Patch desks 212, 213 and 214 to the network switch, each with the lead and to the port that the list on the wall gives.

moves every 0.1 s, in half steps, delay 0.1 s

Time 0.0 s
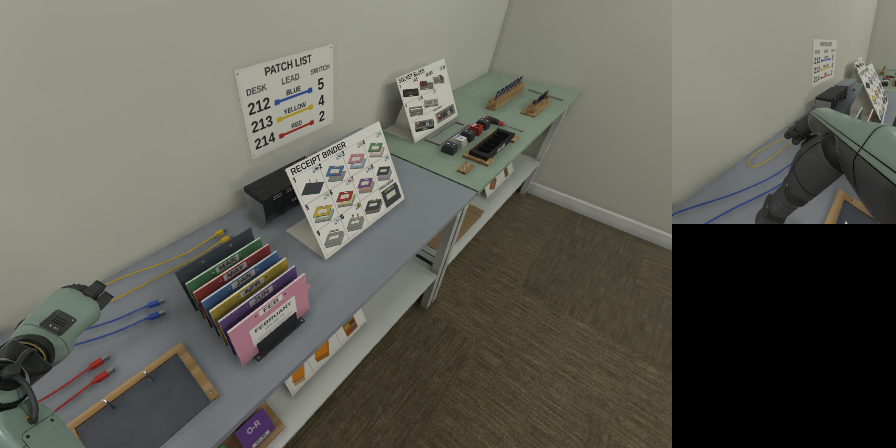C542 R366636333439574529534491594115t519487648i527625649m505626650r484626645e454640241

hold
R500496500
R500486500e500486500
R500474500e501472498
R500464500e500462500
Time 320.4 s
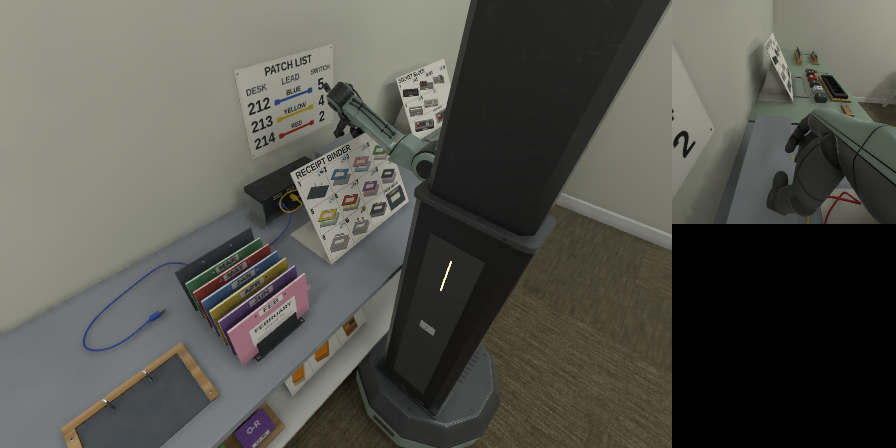C542 R510644536470588537587510548021t522529629i523584631m508553589r487549579e568620447

B492500500
B486500500
B482500500
B478500500
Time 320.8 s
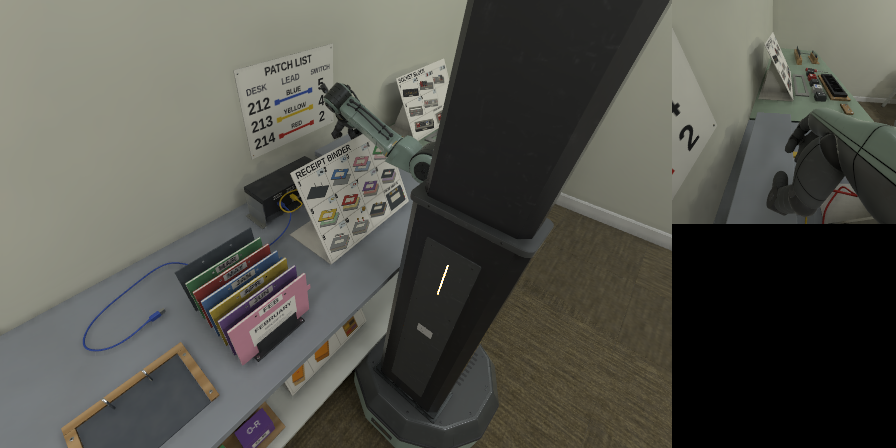C542 R507644533469588537587510548021t522529629i523584631m508553589r487549579e565620445

B473500499
B468500499
B464500499
B461500500
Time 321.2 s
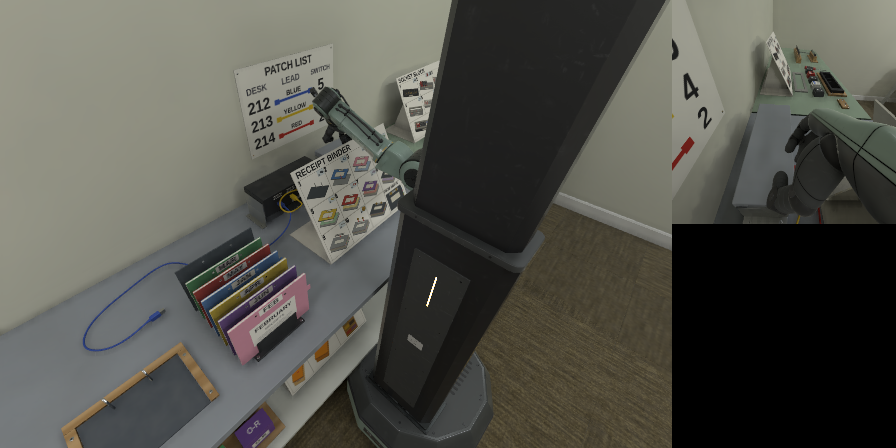C542 R499644524470588537587510548021t522529629i523584631m508553589r487549579e557620437

B457500500
B453500499
B450500499
B447500499
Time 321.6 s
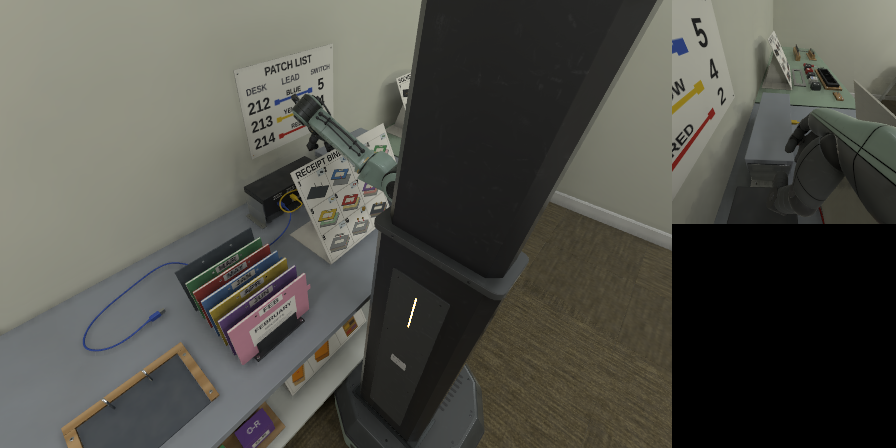C542 R485644510470588537587510548021t522529629i523584631m508553589r487549579e544620423

B444500499
B442500499
B440500500
B439500500
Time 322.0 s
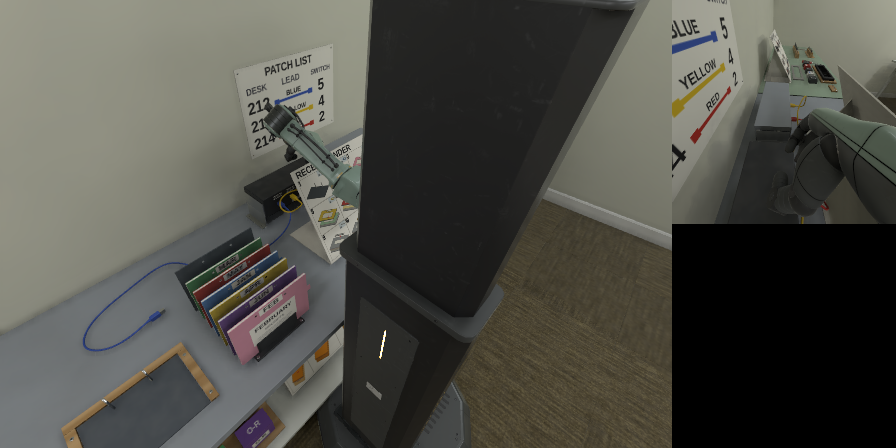C542 R467644492470588537587510548021t522529629i523584631m508553589r487549579e526620405

B437500499
B436500499
B436500499
B435500499
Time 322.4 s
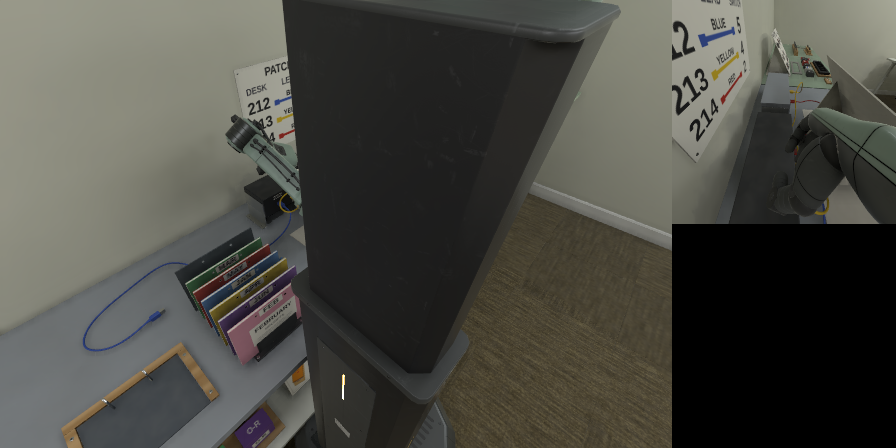C542 R447644472470588537587510547021t522529629i523584631m508553589r487549579e506620386

B434500499
B435500499
B436500499
B438500499
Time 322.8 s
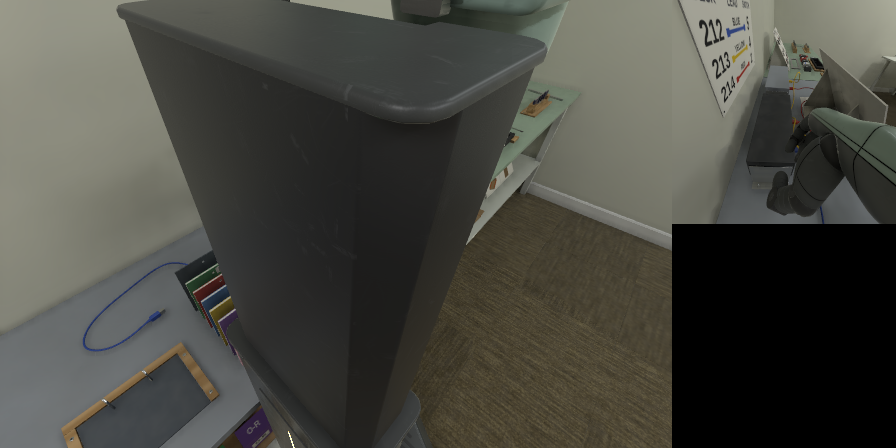C542 R427644452470588537588510547021t522529629i523584631m508553589r487549579e486620365

B439500499
B441500499
B443500499
B445500500
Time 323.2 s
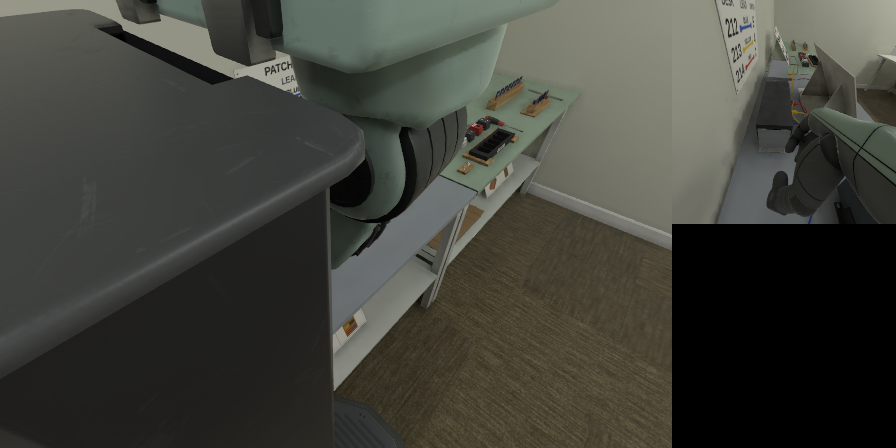C542 R408644433470588537588510547021t522529629i523584631m508553589r487549579e466620346

B447500500
B451500499
B455500499
B458500500
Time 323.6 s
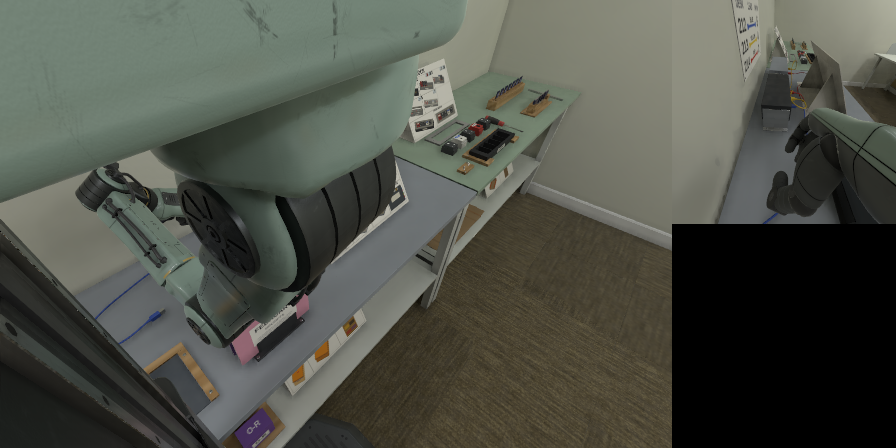C542 R392644417470588537588510547021t522529629i523584631m508553589r487549579e450620329

B461500500
B466500499
B470500499
B474500500
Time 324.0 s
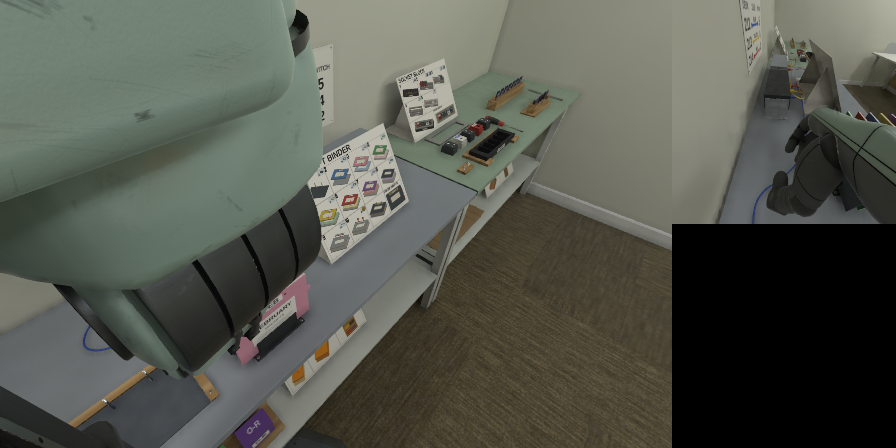C542 R380644405470588537588510547021t522529629i523584631m508553589r487549579e437620317

B479500500
B484500500
B488500500
B493500500
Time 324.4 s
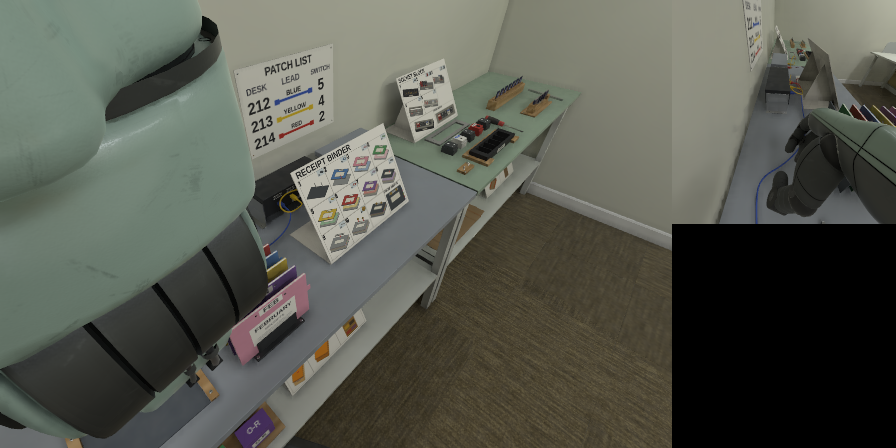C542 R374644399470588537588510547021t522529629i523584631m508553589r487549579e430620310

hold
hold
hold
hold
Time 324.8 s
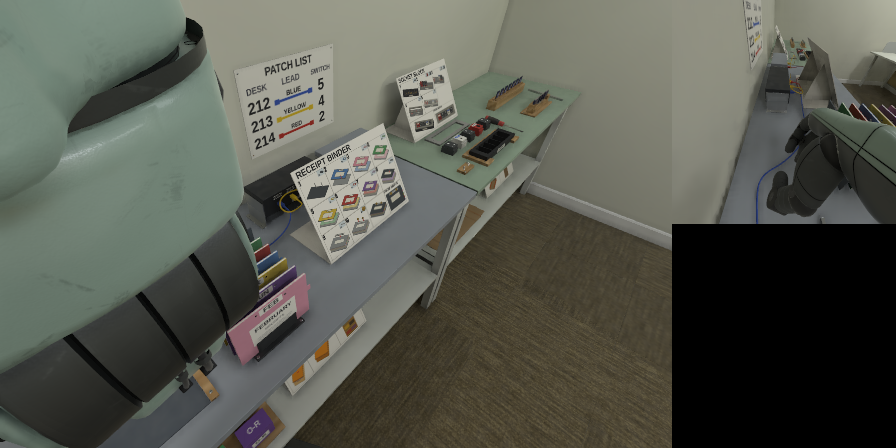C542 R373644398470588537588510547021t522529629i523584631m508553589r487549579e429620309

hold
R502514485502506497500i500499500
R504532468504514493500t500501500
R507552451505520487500
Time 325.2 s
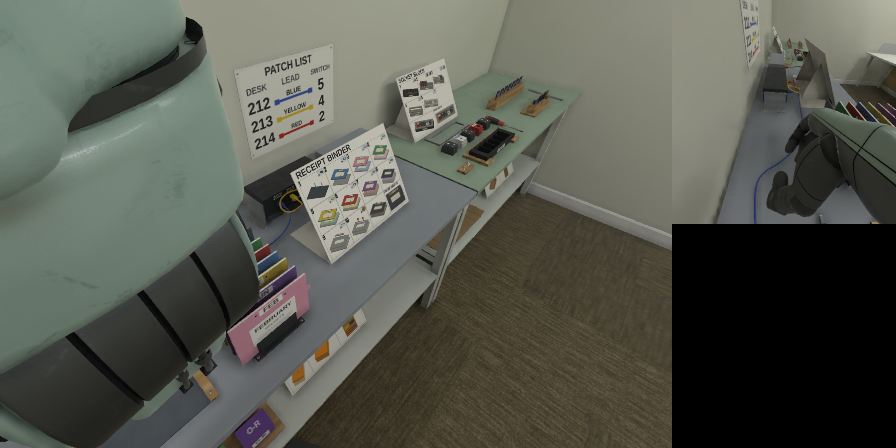C542 R374647396473588539590508544020t522529629i523584631m508553589r487549579e429621308

R507564438507526483500
R509570431508530482500
R509572431507530483500
R508568436506528485500
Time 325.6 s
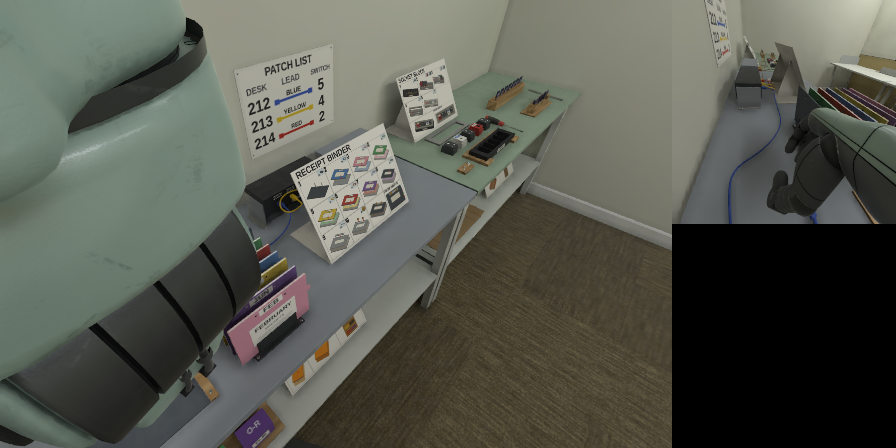C542 R376661383493588548597494524020t522529629i523583631m508553589r487549579e427621302

R508566440506526485500
R509568448504526497500
R508570457502528513500
R507564472500522516500
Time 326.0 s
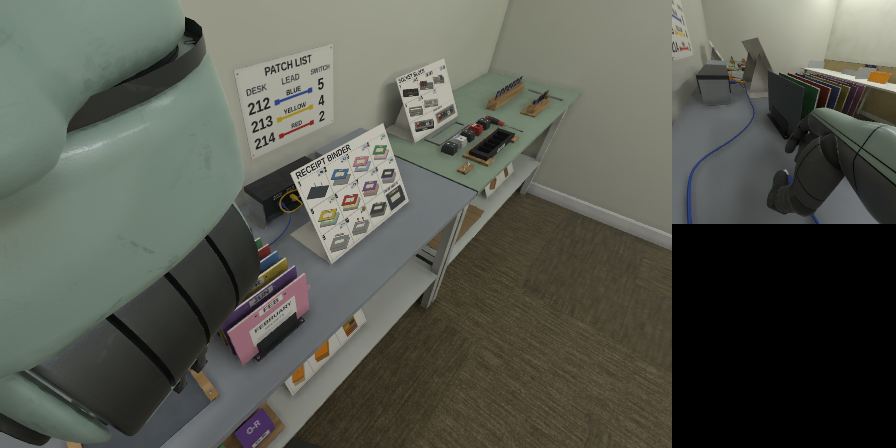C542 R379677370508585552599489503020t522529629i523583631m508553589r487549579e421619300

R505552487498512512500
R503540495498504508500
R501530498
R501518498
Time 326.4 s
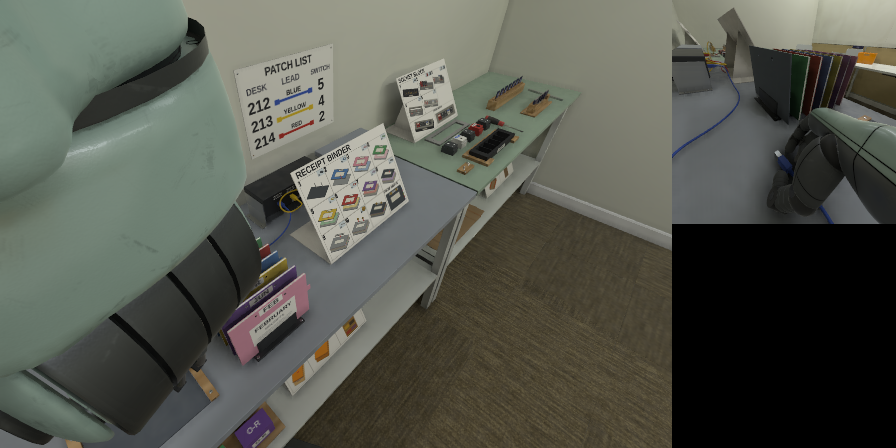C542 R379688367506585552600496495020t522529629i523583631m508553589r487549579e420618300

hold
R502506501
R502506501498500499500
Rt498499501
hold
Rt497499501i500500499
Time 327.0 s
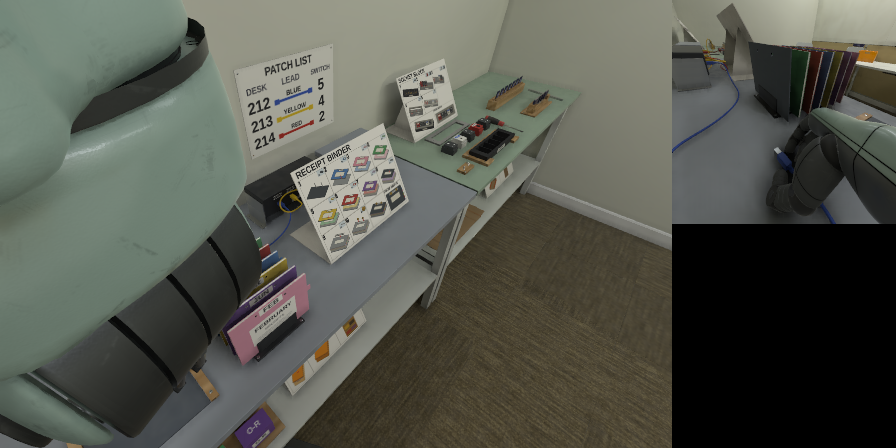C542 R379688367505585552600497495018t523530628i523583630m508553589r487549579e420618300

hold
Ri500499500
Rt498503501i500496501
R503506502t499504501
Ri501495500
R503506502i501495500
Ri501495500
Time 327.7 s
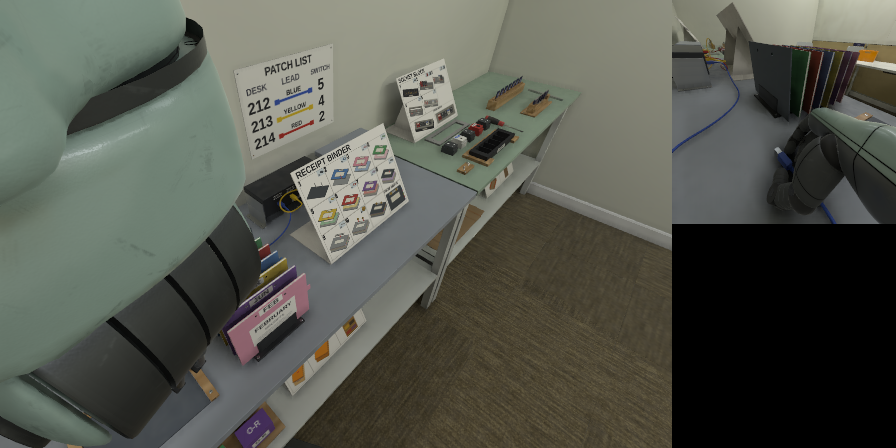C542 R379688367505585552600498495014t524533628i523579631m508553589r487549579e420618300

Rt498502500i500495500
Rt498503501i500495500
Rt498504501i500495500
Ri501495500
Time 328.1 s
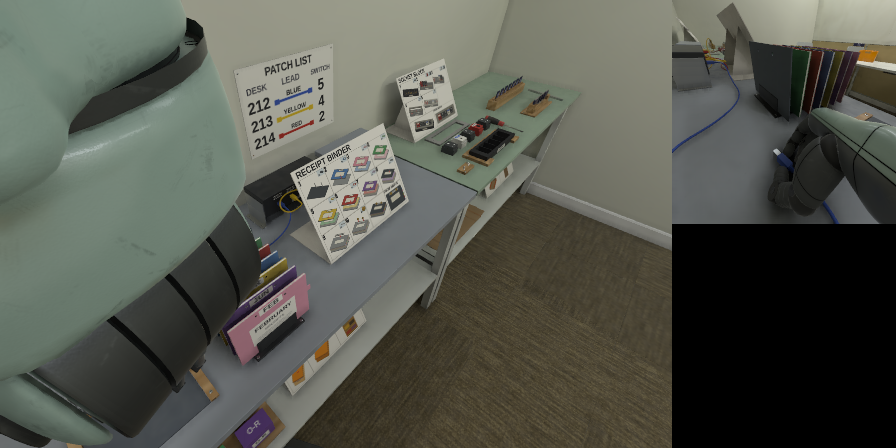C542 R379689367505585552600497495008t524535628i524573631m508553589r487549579e419618301

Rt499504500i501495500
Rt498500500i500499499
Rt499508496i501492495m500500498r500500498
Rt500516492i503485490m500500496r500500496
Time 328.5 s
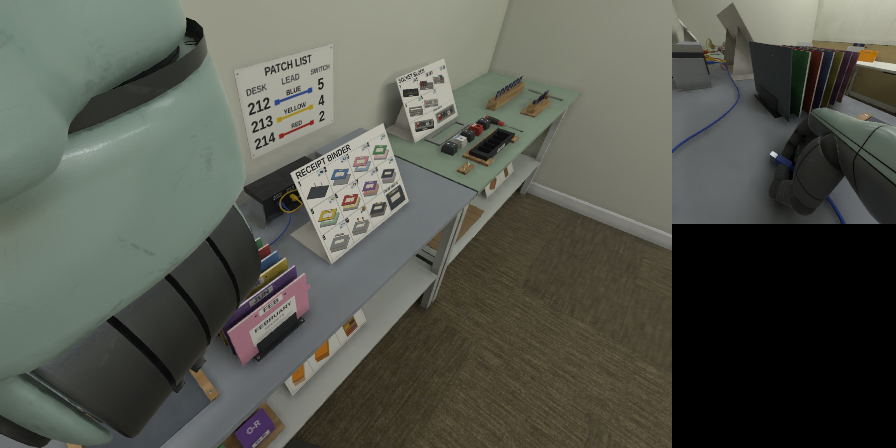C542 R379689367505585552600497495004t524538628i525568631m508553589r487549579e419618301

Rt501520490i504482488
Rt501520491i504481488m500500496r500500497
Rt502520491i504480488m500500496r500500497
Rm500500496r500500497
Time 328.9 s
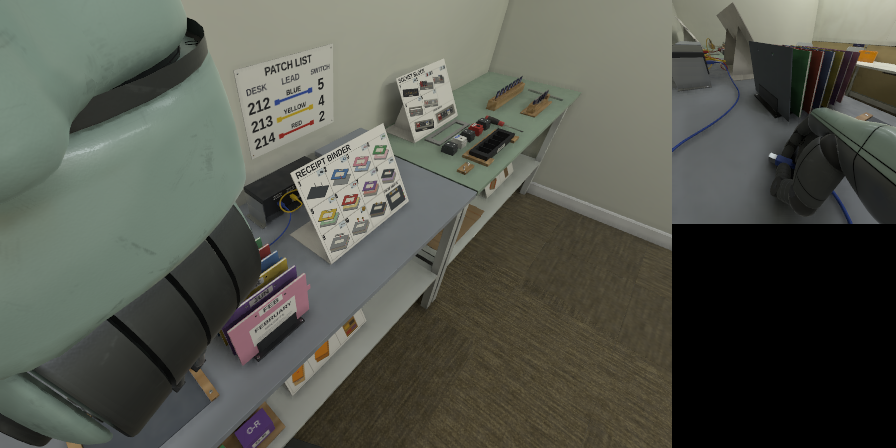C542 R379689367505586552600497495000t523540627i525567630m508553585r487549575e419618301

R502490501499498497500t502520490m500500496r500501497
R501472503m500500496r500501497
R498448512500488488500t503518491i504482488r500501497
R494430522500476479500t502514494i503486491m500500497r500501497
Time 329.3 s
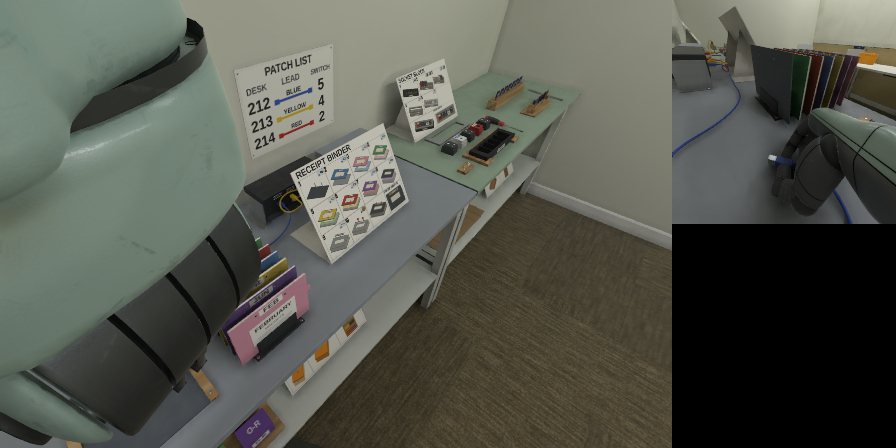C542 R379686368506586551600496495000t522541627i525566631m508553580r487550571e420619300

R493422533499472486500t503513494m500501497r500501497
R495422545497474496500t503516492i504484489r500501498
R496422553495474504500t503518491i504482488r500501499
R496424555494474510500t504520490i505480486
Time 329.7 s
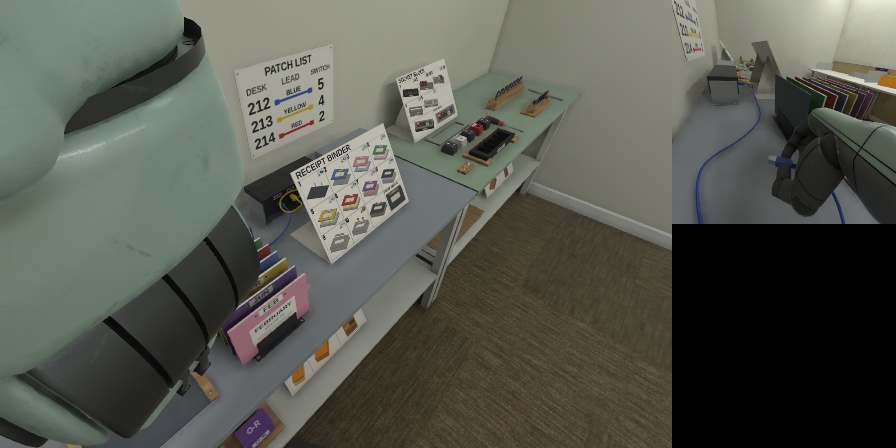C542 R378670375503586550598488515000t522540628i525566631m508554576r487551568e424621300

R496424555495476513500
R496426555495476513500
R495428554495476513500
R495434550496478511500
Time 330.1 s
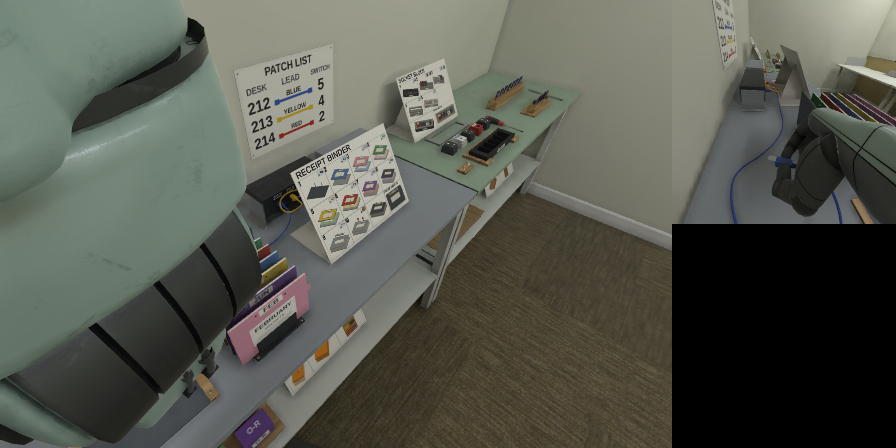C542 R377653387486589544594498534000t522541628i525566631m508554576r487551567e428622303

R498446540497482510500t503518491i504482488
R498462529498488508500t503514494i503486491m500501498r500501499
R498478515500494504500t502509496i502490493r500501498
Rt503508497i502491494m500500499r500501499
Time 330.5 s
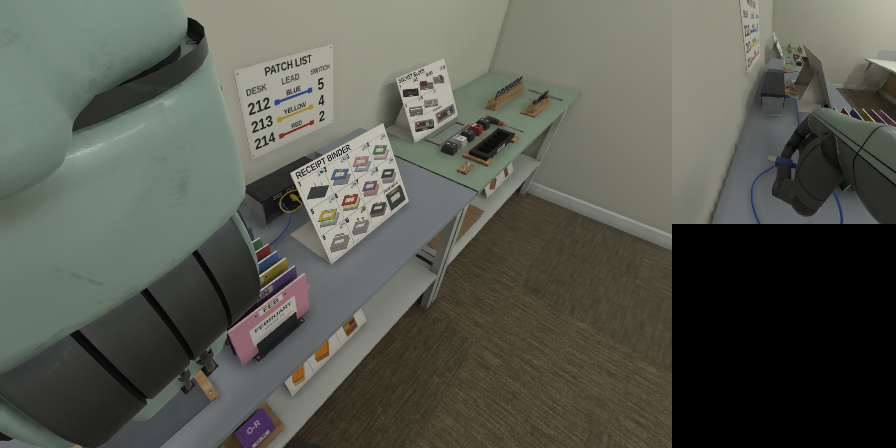C542 R375641396473588538588506547001t522541628i525566631m508554575r487552567e429621308

Rm500500501
Rr500499501
hold
hold
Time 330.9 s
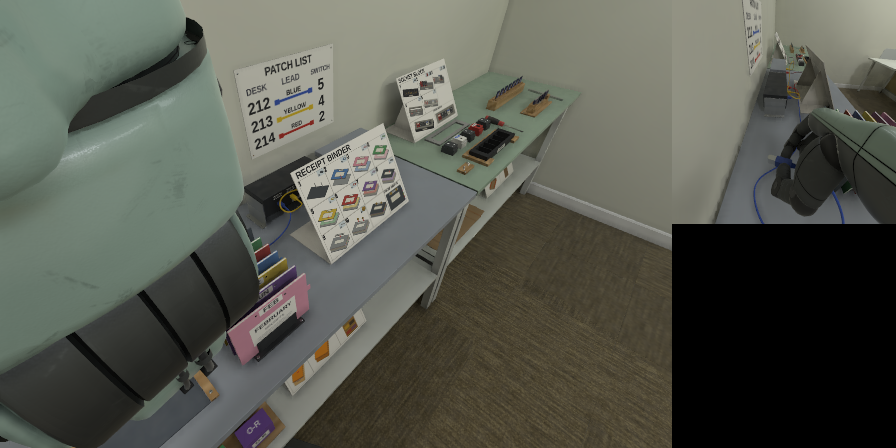C542 R375640396472588538588507547001t523540628i525566631m508555575r487552566e429621308

hold
R500500500
hold
hold
hold
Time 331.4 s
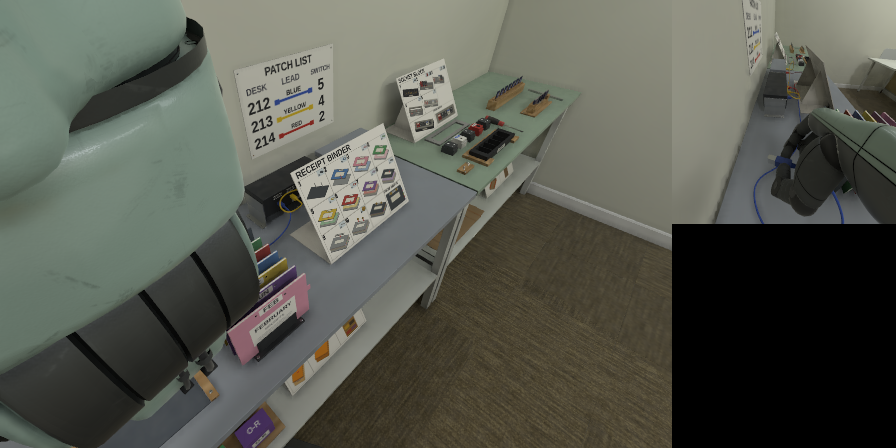C542 R375640396473588538588507547001t523540628i526566631m508555575r487552567e429621308

B503500500
B508500500
B512500500
B517500500
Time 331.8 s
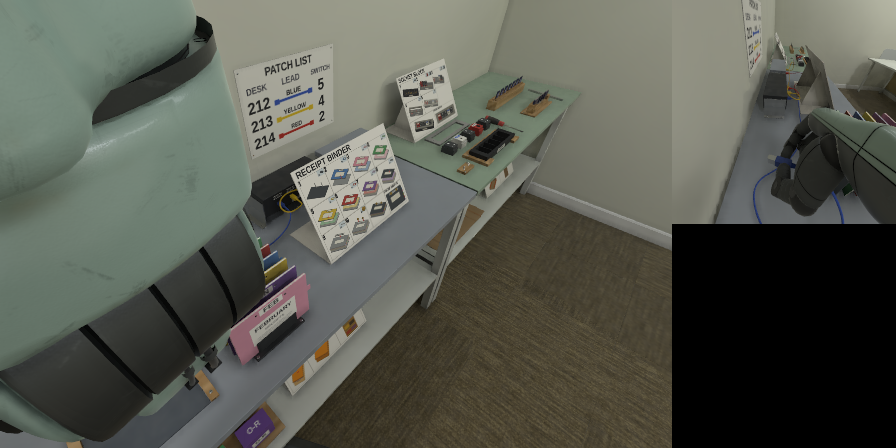C542 R377640398473588539588507547001t523540628i526566631m508555575r487552567e430621309

B522500500
B526500500
B530500500
B534500500
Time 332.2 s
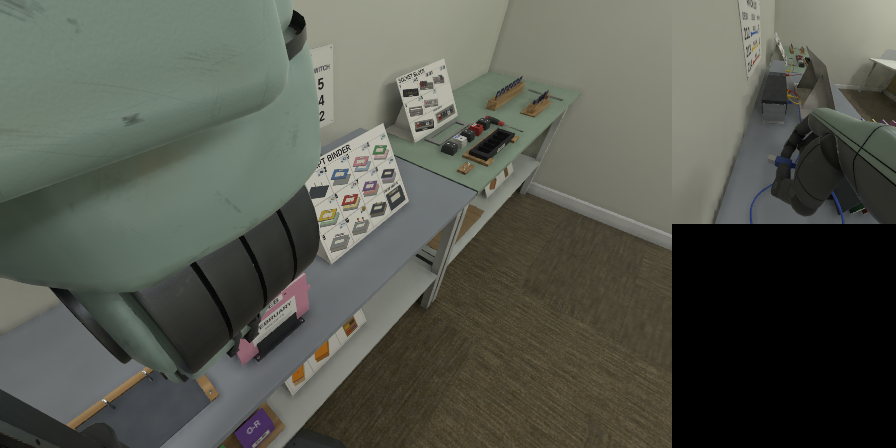C542 R384640405473588539588507547001t523540628i526566631m508555575r487552567e437621315

B538500500
B542500500
B546500500
B549500500
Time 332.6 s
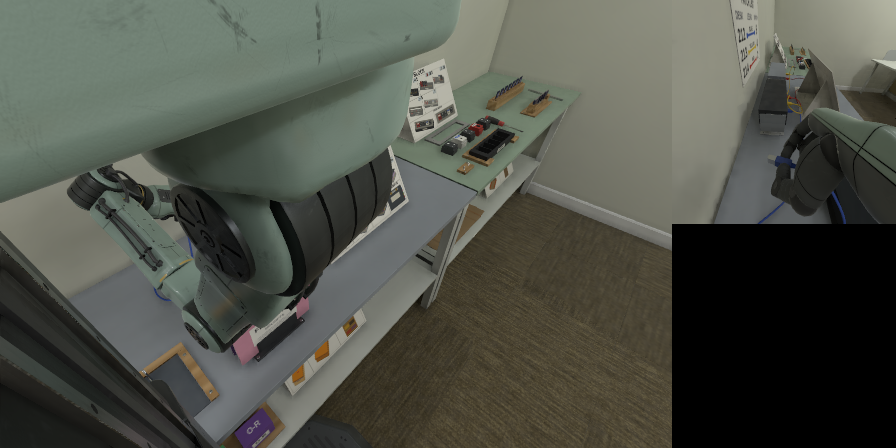C542 R397640417473588538588507547001t523540628i526566631m508555575r487552567e449621327

B551500500
B554500500
B557500500
B559500500
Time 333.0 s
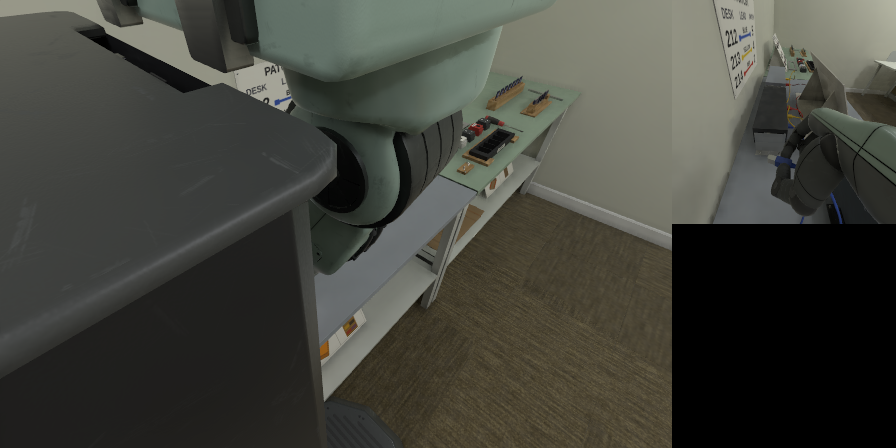C542 R414640434473588538588507547001t523540628i526566631m508555575r487552567e466621343

B561500500
B563500500
B564500500
B564500500
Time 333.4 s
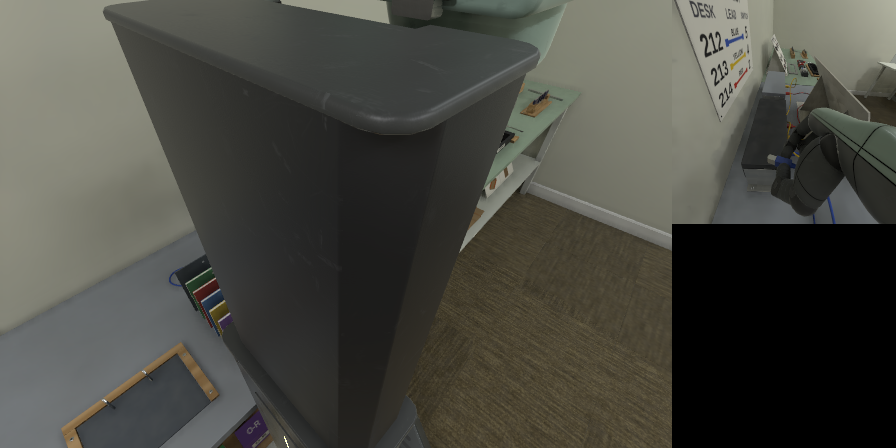C542 R433640454473588538588507547001t523540628i526566631m508555575r487552567e485621362

B565500500
B566500500
B565500500
B564500500
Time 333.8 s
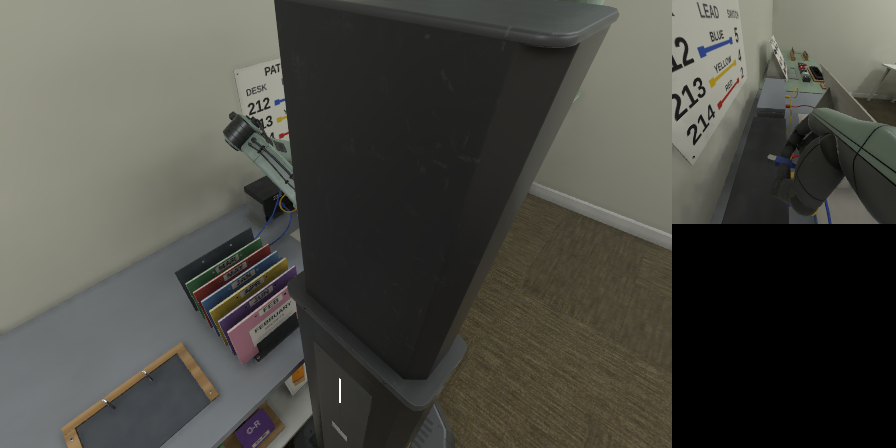C542 R454640474473588538588507547001t523540628i526566631m508555575r487552567e506621383

B563500501
B562500501
B561500500
B559500500
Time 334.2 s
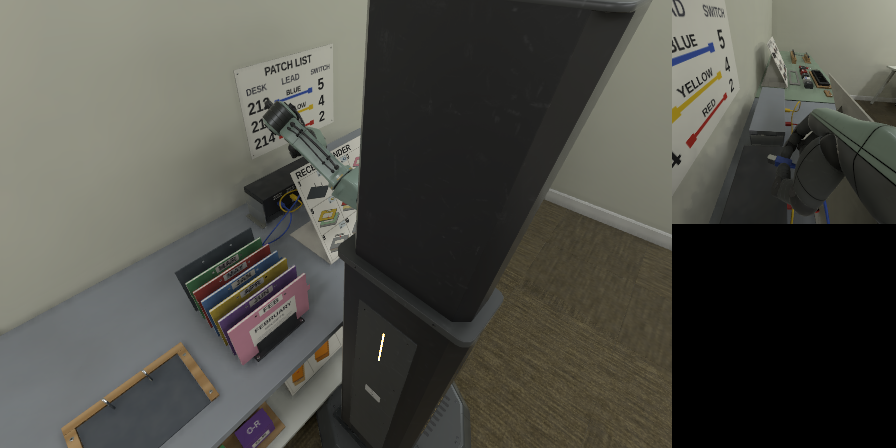C542 R474640494472588538588507547001t523540628i526566631m508555575r487552567e526621403

B557500500
B555500500
B552500500
B549500500
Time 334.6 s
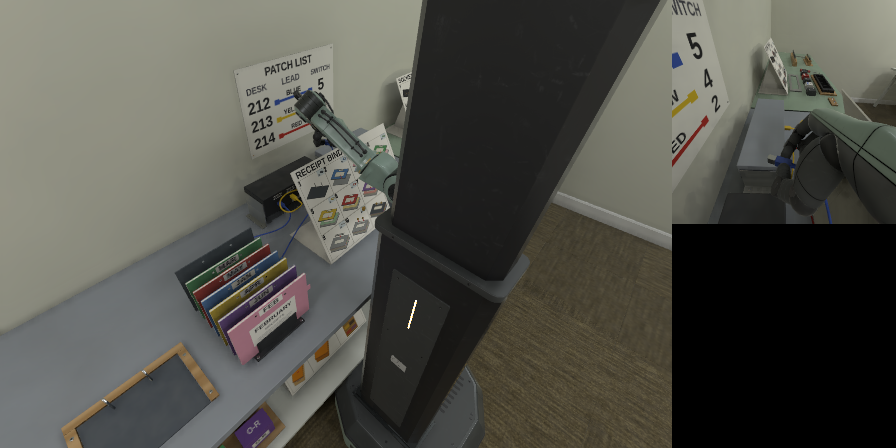C542 R492640512472588538588507547001t523540628i526566631m508555575r487552567e545621421

B546500500
B542500500
B538500500
B534500500
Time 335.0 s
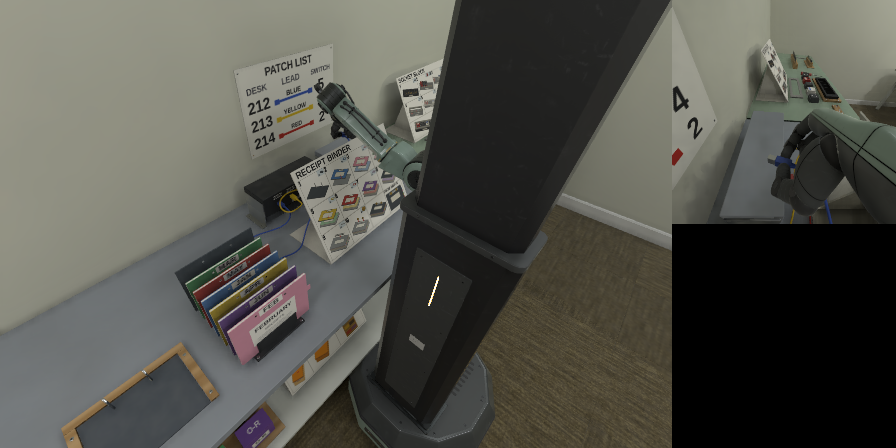C542 R507640526472588538588507547001t523540628i526566631m508555575r487552567e559621436

B530500500
Rt503509497 B526500500
B522500500
B517500500
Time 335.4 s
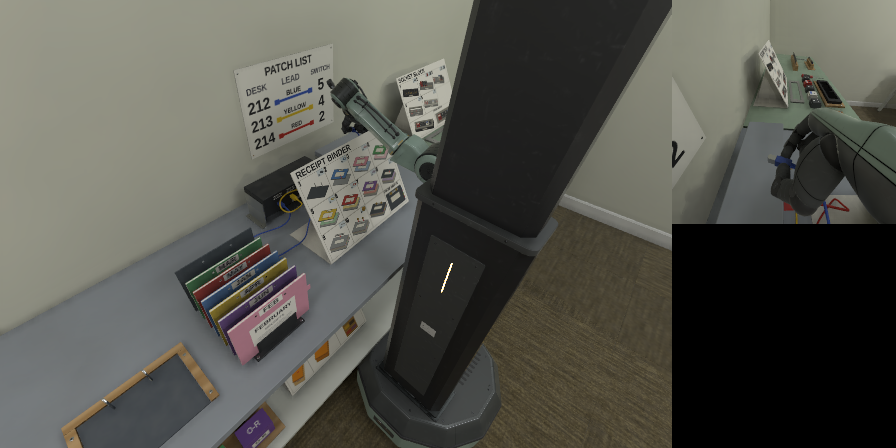C542 R516640535472588538588507547001t523540628i526566631m508555575r487552567e569621445

B513500500
B508500500
hold
hold
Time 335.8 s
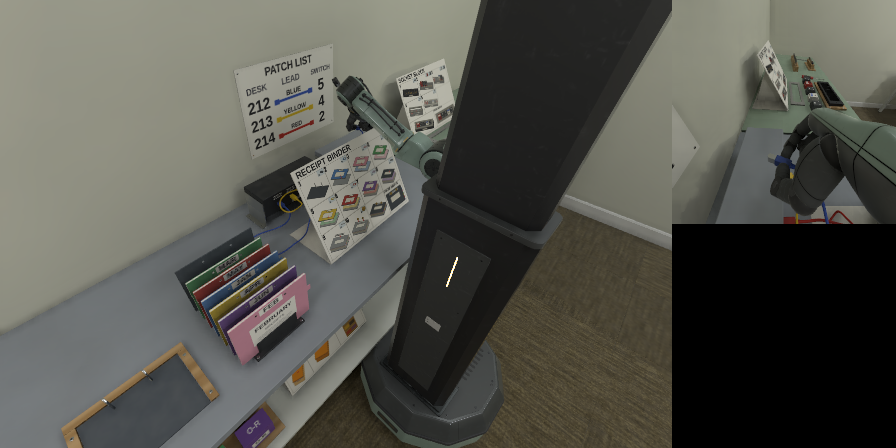C542 R519640538472588538588507547001t524540628i526566631m508555575r487552567e574621450

hold
hold
hold
R511504504492498509500
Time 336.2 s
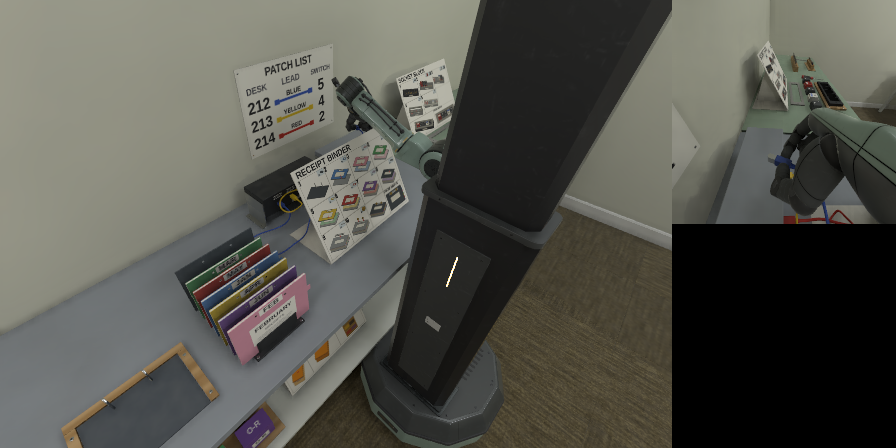C542 R519640538472588538588507547001t524540628i526566631m508555575r487552567e573621449

R524506507484496521500
R537510512476494530500t502510495i501490494
R547514515471492539500t503512494i502488493
R551518515468490544500t503514493i503486492
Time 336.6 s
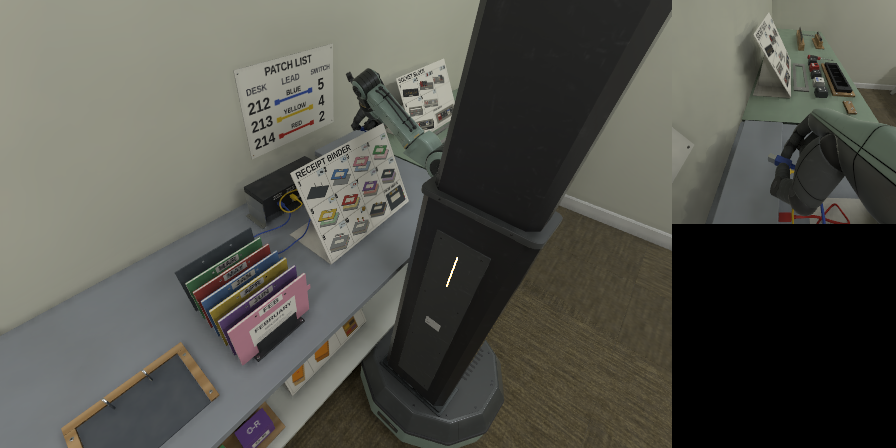C542 R524642539455586525583529548001t524540628i525566631m508555575r487552567e579623451

R549520514468490544500t503518491i503483489
R544524511467490543500t503520490i503482488
R542532507467490543500t503521489i504481487
R541540505468490544500
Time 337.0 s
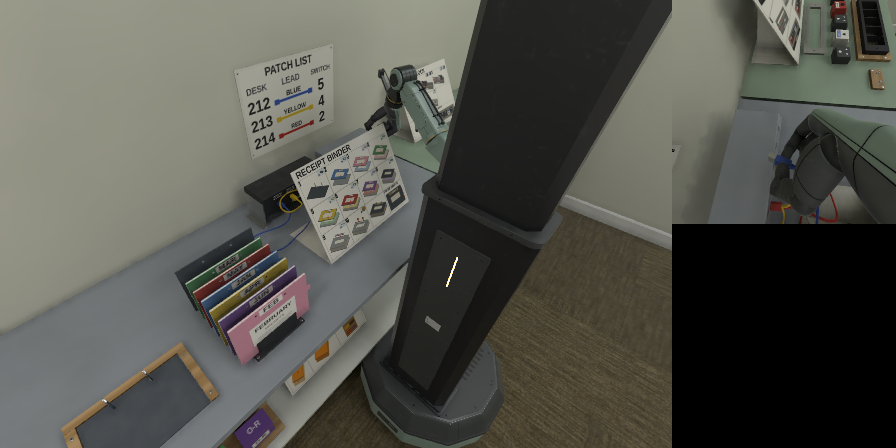C542 R533646541427569502563565542001t524540628i525566631m508555575r487552567e592625455

R538548501468490544500i504481487
R537558495466490545500
R532566493466490545500
R527564492469490542500
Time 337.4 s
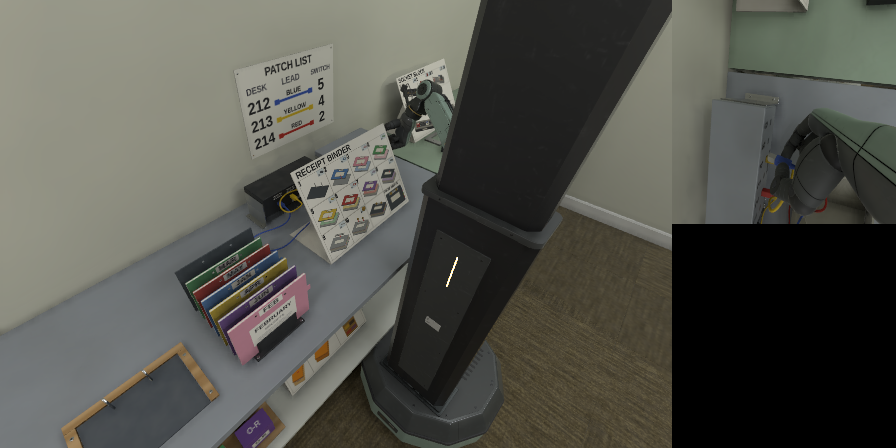C542 R540656539409538482533591526001t524541628i525566631m508555575r487552567e603627456

R523558492472492537500
R520550493476494530500
R516540493483496522500
R509524496489496515500
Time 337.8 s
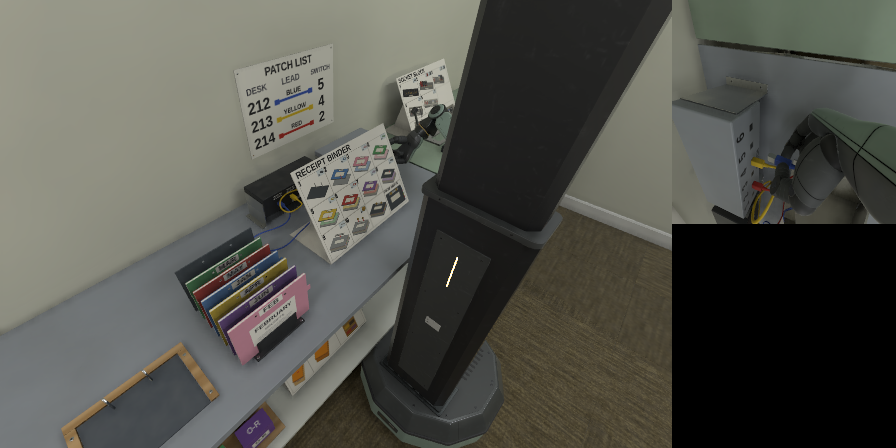C542 R545667537404507472505600508001t524541628i525566631m508555575r487552567e609625461

R504512497494498506500t502519490i504482488
Rt502515492i503485491r500501499
Rt501511495i502489494m500500499
Rt501509496i502492495
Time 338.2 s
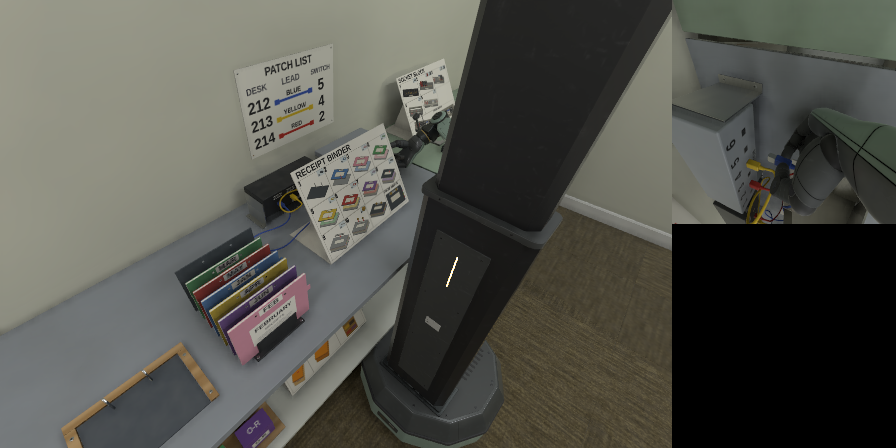C542 R545669537404501471499600504001t524540628i525566631m508555575r486552566e610624464

hold
Rm500500501r500500501
hold
hold
